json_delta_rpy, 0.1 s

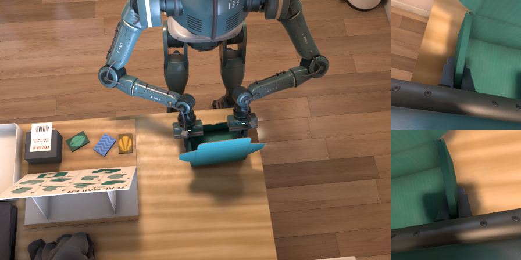R 457 -104 787, 56 3 -83, 7 -100 0, 9. L 444 106 787, 58 3 -82, 6 -100 1, 9. Base. Camera 965 -156 2323, -36 5 -93, 8 100 2

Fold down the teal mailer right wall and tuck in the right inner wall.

{"right": {"position": {"x": 0.2, "y": -0.3, "z": 1.2}, "grip": 0.00}, "left": {"grip": 0.00}}
